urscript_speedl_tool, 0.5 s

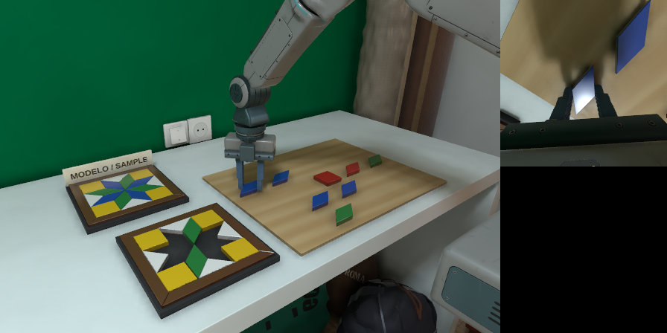R 1 392 745, 0 100 0, 98 0 -18, 34. Base. Camera 418, 0 42 91, 100 0 0

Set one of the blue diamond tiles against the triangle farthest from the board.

speedl(in_tool([-0.137, -0.040, -0.057, 0.00, 0.00, 0.00]), a=5)
rq_move(182)
set_base([0.000, 0.000, -0.002])
